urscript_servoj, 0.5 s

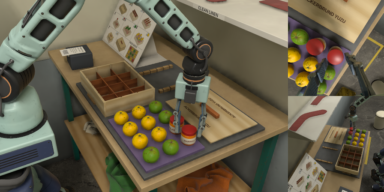R joints 35 37 21 102 -18 44 -49, 504 -161 86, 0 0 -100, 70 -72 0, 58. Torso joints 372. Base. Camera 3 -767 700, 41 74 -54, 87 -49 0
servoj([0.6133, 0.6529, 0.3736, 1.7736, -0.3179, 0.7726, -0.8507])
rq_move(148)
set_torso([0.372])
set_base([0.000, 0.000, 0.0000])

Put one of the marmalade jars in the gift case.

servoj([0.6156, 0.6436, 0.3769, 1.7721, -0.3137, 0.7828, -0.8534])
rq_move(178)
set_base([0.000, 0.000, 0.0002])
